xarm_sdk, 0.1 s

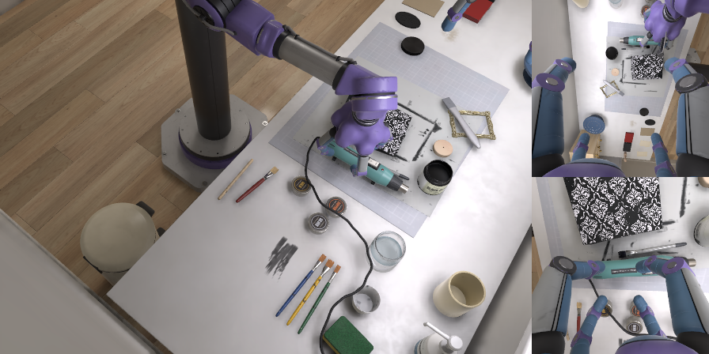R 708 -23 101, -10 12 -99, 85 -51 -15, 82, tips 0 -51 179, 51 0 179, 0 51 179, -51 1 178. L 792 198 468, 4 -1 -100, -43 -90 -1, 195, tips 0 110 179, 110 0 179, 0 -110 179, -110 0 179. Camera 1039 -593 1059, -36 32 -88, 62 78 3
right.set_servo_cartesian([708.2, -22.6, 101.5, -171.3, -3.0, 58.6])
right.set_gripper_position(356)
right.move_thumb(0.0, -50.6, 178.6)
right.move_index(50.7, 0.0, 179.0)
right.move_middle(-0.1, 50.9, 178.6)
right.move_ring(-51.2, 0.5, 178.5)
left.set_servo_cartesian([792.2, 198.3, 467.7, -179.5, -2.3, -25.4])
left.set_gripper_position(850)
left.move_thumb(0.0, 109.8, 178.8)
left.move_index(109.9, 0.0, 178.8)
left.move_middle(0.0, -109.8, 178.8)
left.move_ring(-109.9, 0.0, 178.8)

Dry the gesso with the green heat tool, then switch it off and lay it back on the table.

right.set_servo_cartesian([698.3, -14.8, 92.6, -170.0, -6.4, 61.5])
right.set_gripper_position(358)
right.move_thumb(0.0, -50.0, 178.2)
right.move_index(50.9, 0.2, 178.3)
right.move_middle(0.0, 50.7, 178.5)
right.move_ring(-51.1, 0.5, 178.5)
left.set_servo_cartesian([792.3, 198.5, 467.7, -179.4, -2.3, -25.4])
